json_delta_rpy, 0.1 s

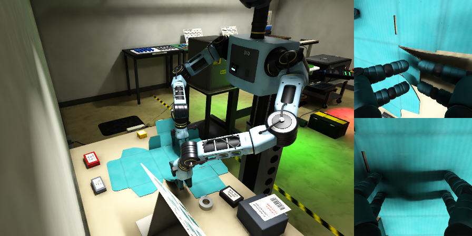R 401 -45 16, 0 0 -100, -2 100 0, 95, tips 19 -56 131, 19 56 131, -19 58 130, -19 -56 131. L 504 176 36, 1 -47 -88, -2 88 -47, 10, tips 19 14 109, 19 -13 109, -19 -13 109, -19 14 110. Base. Camera 774 839 689, -33 -83 -46, -93 37 -1

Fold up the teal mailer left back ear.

{"left": {"position": {"x": -0.3, "y": -5.8, "z": 5.1}, "grip": 0.08}}
